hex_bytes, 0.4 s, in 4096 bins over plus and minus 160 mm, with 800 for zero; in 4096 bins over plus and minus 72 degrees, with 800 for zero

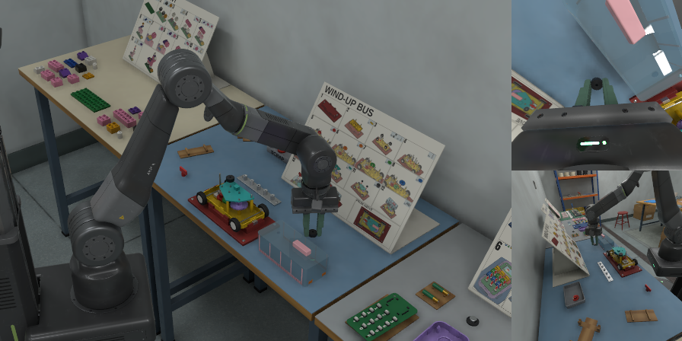R 147 1139 1389, 0 100 0, -100 0 -5, 21. Base. Camera 1980, 0 57 82, 100 0 0

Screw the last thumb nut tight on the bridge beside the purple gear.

7329294427F57FD633FED800800800
